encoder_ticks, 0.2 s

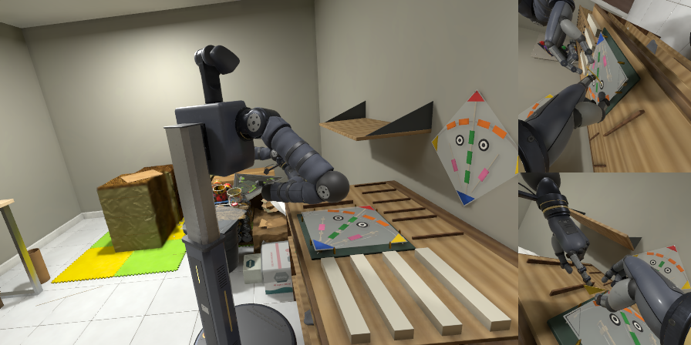R joints -13 58 -70 137 -76 -85 108, 304 -214 1000, 68 -3 -73, 71 -20 67, 14, tips 15 26 125, 15 68 126, 7 44 74, -10 40 66, -22 40 59. L joints 57 16 -87 95 76 -41 -74, 421 -144 966, 42 -37 -83, 67 74 1, 0, tips 33 -78 95, 27 -144 97, 5 -41 64, -10 -37 61, -22 -37 55. Torso joints 842. Base. Camera -640 -823 1427, 71 65 -27, 65 -76 -11
1905,2709,1247,3605,1184,1078,3280,14,15,26,125,15,68,126,7,44,74,-10,40,66,-22,40,59,2694,2229,1062,3124,2917,1576,1201,0,33,-78,95,27,-144,97,5,-41,64,-10,-37,61,-22,-37,55,842,0,0,2048

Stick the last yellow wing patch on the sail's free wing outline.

1914,2702,1253,3587,1195,1088,3286,14,15,26,124,15,67,126,7,44,74,-10,40,66,-21,40,59,2694,2229,1062,3124,2917,1576,1201,0,33,-78,95,27,-144,97,5,-41,64,-10,-37,61,-22,-37,55,842,0,0,2048
